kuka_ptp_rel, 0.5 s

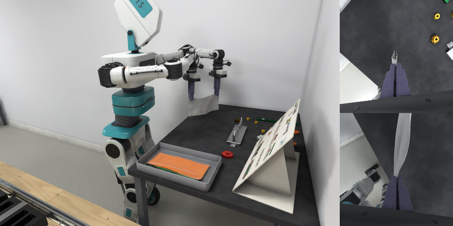R joints 93 -17 -84 74 92 -97 43, 356 164 161, 0 -1 -100, 74 -68 1, 3. L joints 108 53 -106 91 -79 88 -96, 497 317 162, 0 0 -100, 74 -68 0, 2. Torso joints 393. Base. Camera 658 -1073 538, -32 88 -35, 94 33 -3

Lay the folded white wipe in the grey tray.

R: PTP_REL {A1 -0.02, A2 0.13, A3 0.01, A4 0.14, A5 0.00, A6 0.01, A7 0.01}
R: GRIP(3.0)
L: PTP_REL {A1 -0.10, A2 -0.28, A3 0.02, A4 -0.30, A5 0.15, A6 0.12, A7 0.19}
L: GRIP(0.0)
SET_base({forward 0.0, left 0.0, turn_left -5.21})
